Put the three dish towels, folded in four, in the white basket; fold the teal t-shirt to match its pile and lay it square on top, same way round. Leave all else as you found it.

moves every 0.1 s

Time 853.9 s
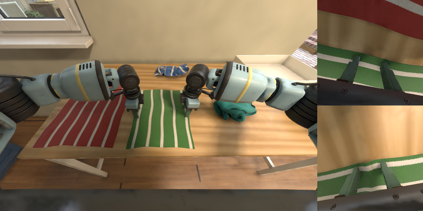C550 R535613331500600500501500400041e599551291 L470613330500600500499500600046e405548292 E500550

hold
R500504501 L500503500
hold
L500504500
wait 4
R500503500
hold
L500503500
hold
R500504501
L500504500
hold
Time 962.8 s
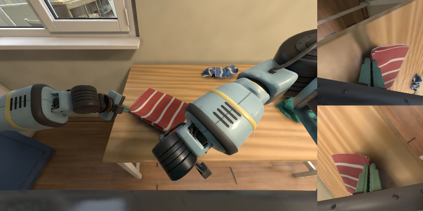C550 R524605291530582548457557429002e569528298 L459606330530582548543443570002e375555268 E500550

R494508490 L494507490501500500500
R495506491 L495506491
R497504495 L497504495
R499501498
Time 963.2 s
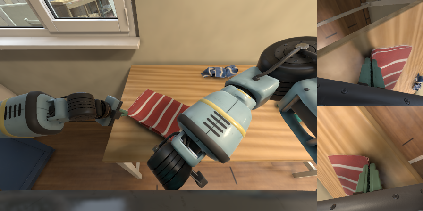C550 R522608287530582549458557430002e564531299 L457608327530582549543443570002e372556265 E500550

R500500500
hold
R500500500500500500522 L500500500500500500522
R500499500 L500499500
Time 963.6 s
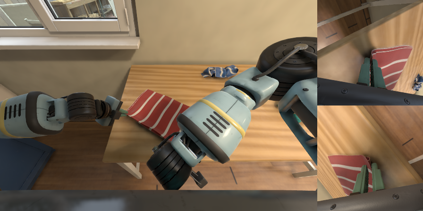C550 R522608287529582549458557430017e564531298 L457608327530582549543443570011e372556265 E500550

R500498500 L500498500
hold
R500499499 L499498499
R496494494e490489499 L496494494
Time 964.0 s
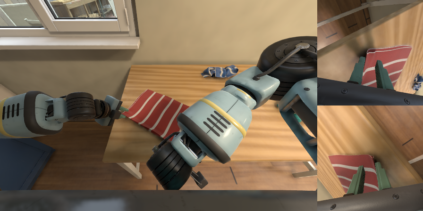C550 R522607287530582548457557430024e564531298 L456607326530582549543443570024e372556265 E500550

R491489487e479478496 L492489487
R488483481e476479495 L488483481
R487481479e477482494 L487481479e485487482
R492486486e484486495 L492487487
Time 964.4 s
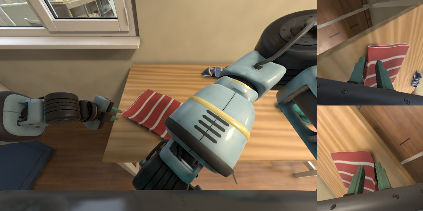C550 R517600279529582549458557430024e555522297 L452600319530582549543442570024e367552259 E500550

hold
L500501500
hold
hold
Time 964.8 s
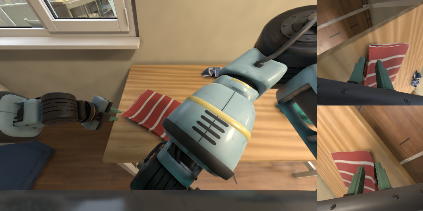C550 R517600279530582549458557430024e554521296 L452600318530582549543443570024e366551258 E500550

L500500500
R502499504499499500503 L501499502499499500503
R505496510497498501500 L504497504497498501500
R508493516495497503507 L506494506495496503508
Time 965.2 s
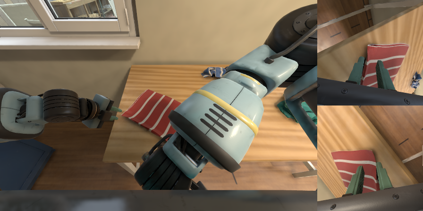C550 R518599281528583547458555428027e558520296 L452599319529583548542444572027e367550260 E500550

R510492521493495504500 L507492508492495504500
R511491523491494504507 L507491509491494505507
R511491524491494504500 L508491509491494505500
R512490525491494505507 L508491508491494505507
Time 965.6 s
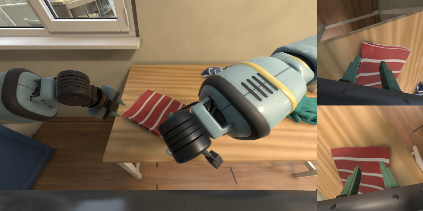C550 R523595292519591537462541417048e578518294 L456595323518591537538458583048e375547270 E500550

R513490525491494505500 L508490508491494505500
R512490525492493504507 L509490507491493504506
R511491525492493504500 L509491505491493504500
R508492525492491504500e524501489 L508492502491492503500
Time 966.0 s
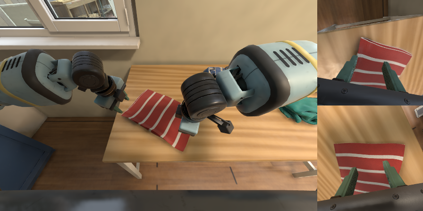C550 R527591302509596525468527409055e596519289 L460591326510596526531473591055e384544279 E500550

R506494524493488503500 L508494498493489501500
R504494524494486501500 L508495494494486499500
R502495524495485501500 L509496491494485498500
R501497524495485502500 L509497490494485498500
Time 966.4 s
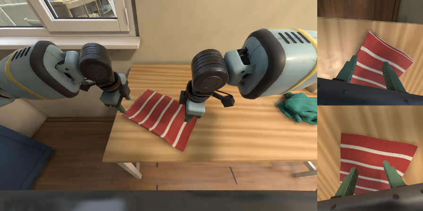C550 R529588313502599517488517402055e601521287 L464588323507598518511482598055e389542283 E500550

R501497523494485502500 L509497489494486499500e507496505
R502496523494485501500 L508496489494486499500e508495505
R502496523495485501500 L509496490494486498500e509495505
R501497523495485501500 L509497490494486498500e509498505
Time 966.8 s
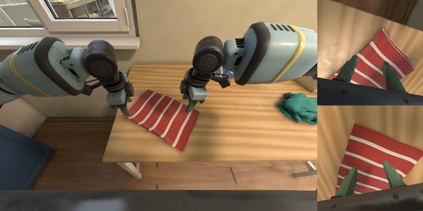C550 R529587323497600507510508401055e601524288 L468587318506599510489491599055e393541285 E500550

R501497523495485502500 L509497489494485499500
R500497522495485502500 L510497489494485499500
R499497521495485501500 L510497491495486498500
R496498519497484501500 L511498492496486498500
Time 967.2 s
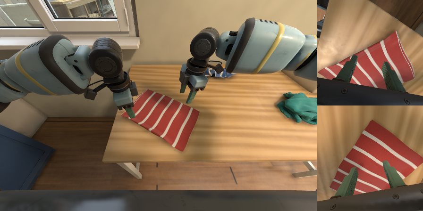C550 R529585333494600498532500405055e597527291 L472585314507600504467499594055e396541287 E500550

R494499518499484500500 L512499493498485499500
R493500517500484499500 L513499493499484500500
R491500516500484500500e481500507 L513499493500484500500
R489500516500484500500 L513500494500484500500
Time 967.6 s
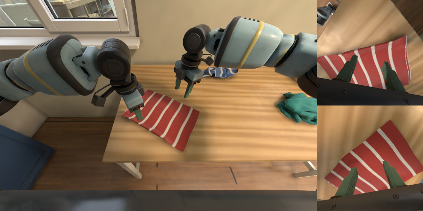C550 R525585340494600495554499416055e589528294 L478585311506600504445500584055e400540289 E500550

R489500516501484500500 L513500495500484500500
R490501515501484500500 L513500495500484500500
R490500515501484500500 L514500494500484500500e512495505
R490500515500484500500 L513500494500484500500
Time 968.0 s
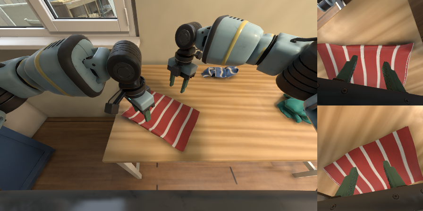C550 R520585347495600494573500432055e580530296 L484585309504600505427500568055e405539292 E500550

R490500514500484500500 L512500495500484499500
R491500513501486500500 L511500496500486499500
R493500511501489500500 L510500496500489500500
R495500508500493500500 L507500497500493500500
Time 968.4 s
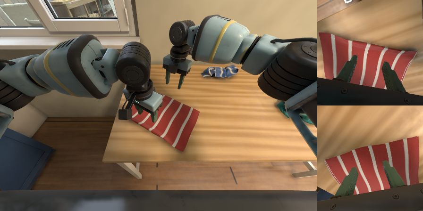C550 R517585352496600494585500447055e571531298 L488585307504600506415500552055e410538293 E500550

R498500504
hold
hold
hold
R500507500501500499500 L500507501499500500500
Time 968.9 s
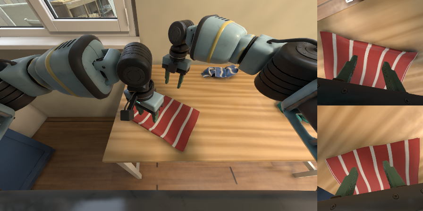C550 R517585353496600493586500448055e569532298 L489585307504600506414500552055e411538294 E500550

R500514500 L501514502
R500519499501501500500e504504500 L502519503499501501500
R501521499502501499500e504505500 L502521503499501501500
R501522499502500499500 L502523503498500501500
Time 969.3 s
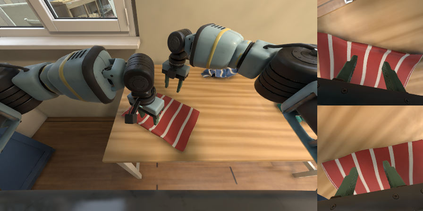C550 R517593352498600496585500448055e570534298 L489593308503600505415500552055e412543294 E500550

R500523500 L501523503
R501522500501500499500 L501522503499500501500
R500519500 L501519502
R500516499 L501516501
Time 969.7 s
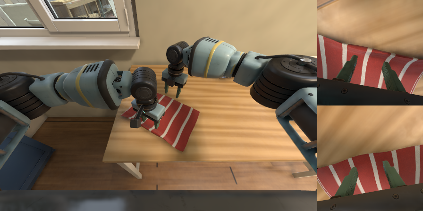C550 R517601352499600497585500448055e571539299 L490602309502600503415500552055e413548294 E500550

R500514500 L500513500
R500511500 L500511500
R500509500 L500509500e500501500
hold
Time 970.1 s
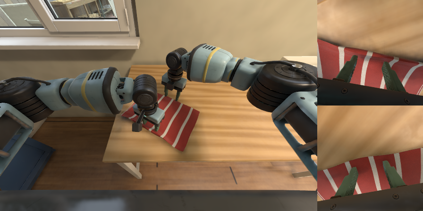C550 R517608352499600497585500448055e571542299 L490608309502600503415500552055e413550294 E500550

R500501500
L500500500
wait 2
R500501500 L500501500
R500502500 L500502500
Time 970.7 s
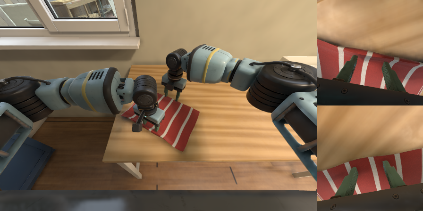C550 R517608352499600497585500448055e571542299 L490608309502600503415500552055e413550294 E500550

R500503500 L500503500
R500504500 L500504500
R500505500 L500505500
R500505500 L500505501
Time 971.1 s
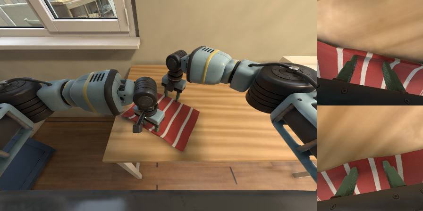C550 R517610352499600497585500448055e570543299 L490610309502600503415500552055e413551294 E500550

R500504500 L500504501
R500504500 L500504500
R500504500 L500504500
R500504500 L500505500
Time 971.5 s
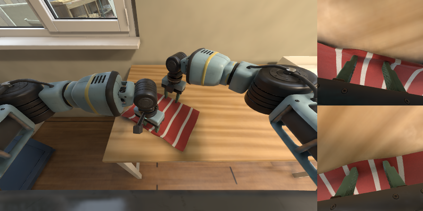C550 R517611352499600497585500448055e570544299 L490611310502600503415500552055e413552294 E500550

R500499500 L500500500
hold
hold
hold
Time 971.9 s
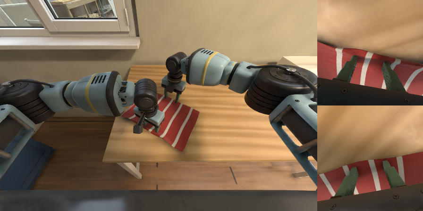C550 R517611352499600497585500448055e570544299 L490611310502600503415500552055e414552294 E500550

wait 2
R500501500 L500500499
R500502500 L500501499
R500503500 L500503500
R500504500 L500504500
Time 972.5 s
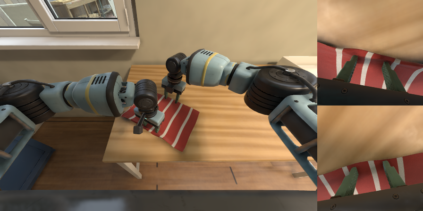C550 R517612352499600497585500448055e570545299 L490612309502600503415500552055e413552294 E500550

R500504500 L500504500
R499504499 L499504500
R499505499500500500490 L500502500500501500490
hold
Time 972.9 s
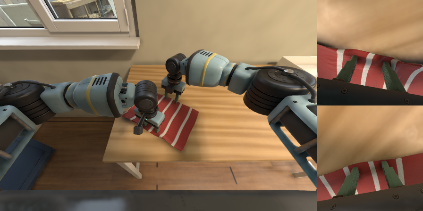C550 R517613352499600497585499448046e570545299 L490612309502600503415500553055e414553294 E500550

R500504500 L499503501
R500504500500500501497
L500504501
hold
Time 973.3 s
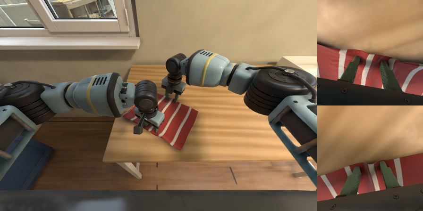C550 R517612352499600497585500448043e570545299 L490612310501600503415500553045e414553294 E500550

L500503500
hold
R499505500500500500490 L500504500500499500490
hold
L499503500499500500497
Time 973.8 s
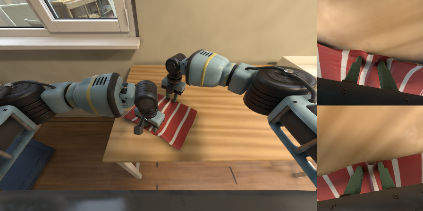C550 R517613352499600497585499448033e570545299 L490612310501600503415500552035e414553294 E500550

R500504500
R500504500500500501490 L500504501500500500490
hold
hold
hold
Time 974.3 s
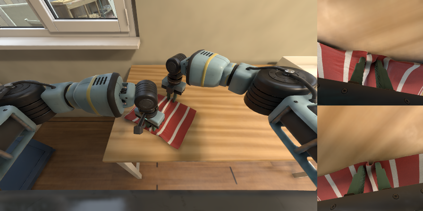C550 R517612352499600498585500448023e570545299 L490612310501600503415500552023e414553294 E500550

R499505500500500500490 L500503500500500499490
hold
L499504500
R500504500
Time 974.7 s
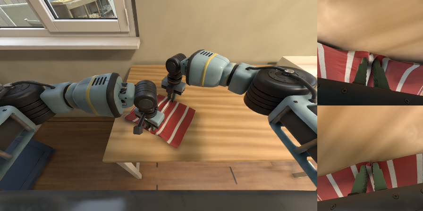C550 R517612352499600498585500448014e570545299 L490612310502600503415500552013e413553294 E500550

R500504500500500500493 L499504500499500500493
R499504500500500500493 L499504500499500501493
R500504500500500500495 L499504501500500501500
R500505500500500500495
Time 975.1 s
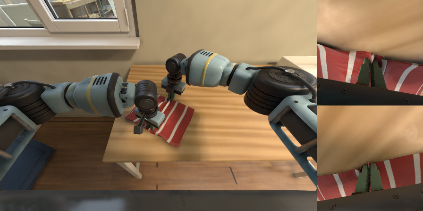C550 R517612352499600498585500448004e570545299 L490612310502600503415500553006e414553294 E500550

hold
R500505501 L499504500500500500490
hold
R501505501500500500490
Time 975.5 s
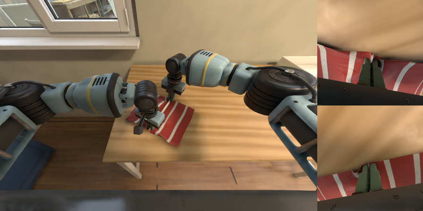C550 R517612352499600498585500448003e570545299 L490612310502600503415500553003e414553294 E500550

R501504501
hold
hold
R501505501
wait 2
R501499501 L498498501
R501493501 L498492501
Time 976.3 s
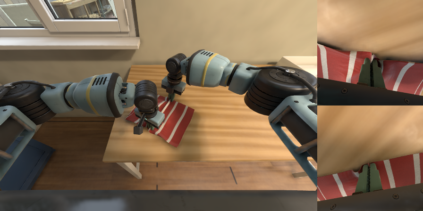C550 R517612352498600498585500448003e571545299 L490612309502600503415500553003e413553294 E500550

R500486501 L499486500
R500481501 L500482499
R501479501500501500500 L500480499
R501479501 L500479500
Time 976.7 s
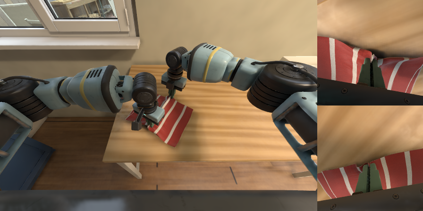C550 R517605352499600498585500447003e571542299 L490605309502600503415500553003e413549294 E500550

R501478501 L500479500
R501478500 L500478500
R501477500e501485499 L500478500
R501477501 L500478500
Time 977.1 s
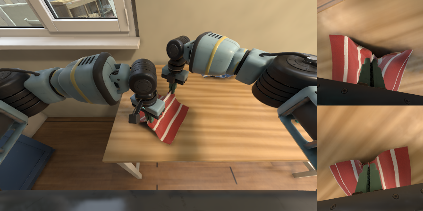C550 R517595352499600498585500447003e572537299 L490595310502600503415500553003e413544294 E500550

R501478501499500500500 L500479500
R500479500 L499479500e501485500
R500478500 L499479500
R500478500 L500479500
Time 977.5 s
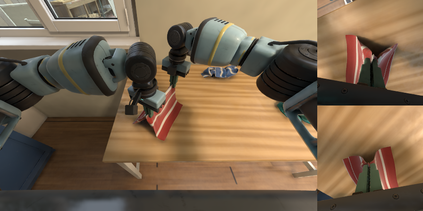C550 R517586352498600497585500447003e571532298 L490585310502600503415500553003e413539294 E500550

R500479500 L500479500
R501479501500501500500 L499479501500501501500
R501480500 L498480502
R501481499501502501500 L496481503501503501500
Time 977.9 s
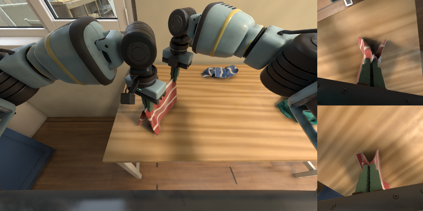C550 R517577352498600497584500446003e570528298 L490576310502600503415500553003e414534294 E500550

R501482499502507502500 L494482506502507502500
R503483498503511503500e513489496 L491484508503510504500
R504484498504511504500e517489495 L490485510504511504500
R504485497504511505500e517491495 L489485512504512504500e496480497
